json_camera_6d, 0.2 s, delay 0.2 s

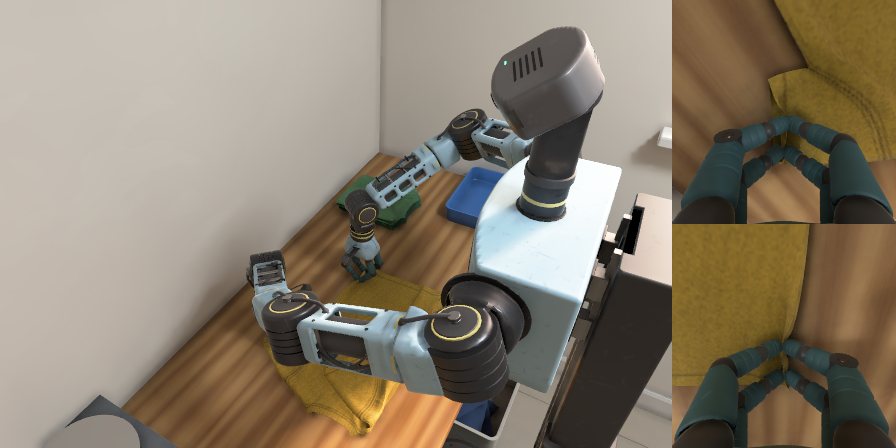R 70 131 1376, 4 77 63, -86 -29 41, 0, tips 19 -9 127, 19 6 127, -19 7 127, -19 -7 127. L -134 261 1232, 4 77 64, 43 56 -71, 0, tips 19 7 127, 19 -2 125, -19 -7 127, -19 6 127. Base. Camera 987, -4 -77 -63
{"right": {"position": [0.070, 0.131, 1.376], "rotation": [-0.504, 0.560, -0.657, -0.863, -0.293, 0.412], "gripper": 0.000, "thumb": [0.019, -0.009, 0.127], "index": [0.019, 0.006, 0.127], "middle": [-0.019, 0.007, 0.127], "ring": [-0.019, -0.007, 0.127]}, "left": {"position": [-0.134, 0.261, 1.232], "rotation": [0.901, -0.303, 0.311, 0.432, 0.561, -0.706], "gripper": 0.000, "thumb": [0.019, 0.007, 0.127], "index": [0.019, -0.002, 0.125], "middle": [-0.019, -0.007, 0.127], "ring": [-0.019, 0.006, 0.127]}, "base": [0.000, 0.000, 0.000]}

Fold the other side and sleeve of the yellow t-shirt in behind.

{"right": {"position": [0.073, 0.135, 1.377], "rotation": [-0.505, 0.561, -0.656, -0.862, -0.291, 0.414], "gripper": 0.000, "thumb": [0.019, 0.015, 0.113], "index": [0.019, -0.026, 0.102], "middle": [-0.019, -0.027, 0.102], "ring": [-0.019, 0.027, 0.101]}, "left": {"position": [-0.133, 0.265, 1.231], "rotation": [0.901, -0.304, 0.310, 0.432, 0.559, -0.708], "gripper": 0.000, "thumb": [0.019, -0.014, 0.114], "index": [0.019, 0.026, 0.103], "middle": [-0.019, 0.026, 0.102], "ring": [-0.019, -0.027, 0.101]}, "base": [0.000, 0.000, 0.000]}
